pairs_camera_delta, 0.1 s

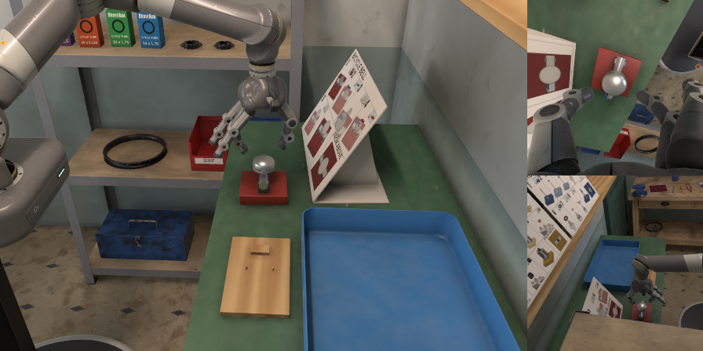R -2 -79 1161, 0 85 53, -97 13 -19, 74, tips 0 -50 175, 30 114 166, 0 48 177, -30 117 163. Camera 1517, 0 -85 -53

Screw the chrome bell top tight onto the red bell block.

position x=+0 y=-24 z=-16 rotation rx=-0.1 ry=-0.1 rz=+0.1 grip=+2 thumb thumb_x=+0 thumb_y=-2 thumb_z=+1 index index_x=+0 index_y=+10 index_z=-8 middle middle_x=+0 middle_y=+0 middle_z=+0 ring ring_x=+0 ring_y=+7 ring_z=-5
